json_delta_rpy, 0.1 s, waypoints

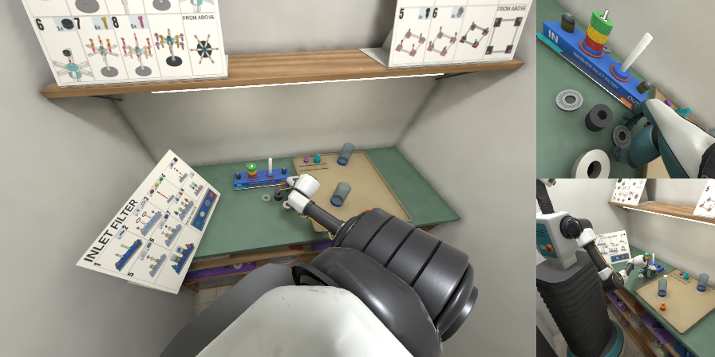R 373 -439 15, 0 0 -100, 88 -47 0, 37, tips 15 19 125, 24 71 126, 6 71 125, -10 40 66, -22 39 59. Base. Head -38 50. Camera 50 -52 720, 51 -39 -77, -62 -79 0

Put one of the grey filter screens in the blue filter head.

{"arm": {"position": {"x": -0.7, "y": -0.3, "z": -1.5}, "rotation": {"roll": 0.0, "pitch": 0.2, "yaw": -0.1}, "grip": 0.22, "thumb": {"thumb_x": 0.0, "thumb_y": 2.6, "thumb_z": -0.1}, "index": {"index_x": -0.1, "index_y": -1.8, "index_z": -0.1}, "middle": {"middle_x": 1.0, "middle_y": 0.0, "middle_z": 0.0}, "ring": {"ring_x": 0.0, "ring_y": -0.1, "ring_z": 0.0}, "little": {"little_x": 0.5, "little_y": -0.1, "little_z": -0.3}}, "head": {"pan": 0.2, "tilt": 0.0}}
